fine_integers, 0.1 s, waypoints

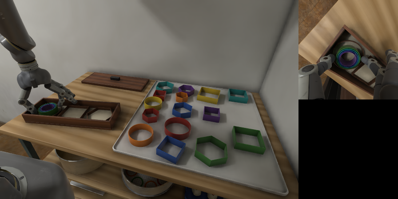R 498 315 48, 2 -2 -100, 68 -73 2, 79, tips 0 -53 176, 30 112 167, 0 50 178, -30 111 167. Base. Camera 15 -272 458, 82 21 -53, 24 -97 -2
49818,31517,4762,29042,11430,137,7948,0,-5270,17598,3034,11178,16690,0,5008,17805,-3034,11127,16727,0,0,0

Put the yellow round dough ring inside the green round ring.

50021,31000,7551,29019,11577,185,9047,0,-5968,17598,3034,12424,15792,0,5710,17805,-3034,12421,15761,39,0,0
